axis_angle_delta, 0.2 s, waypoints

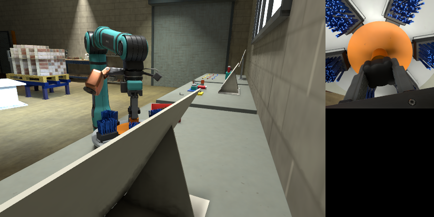R 396 -368 124, 0 0 -100, 44 -90 0, 38. Camera 642 -1020 331, -20 94 -26, 98 22 2

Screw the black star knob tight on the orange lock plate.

position: -0.1 0.0 0.0; rotation: 0.00 0.00 -1.00 25.5; gripper: 2.7
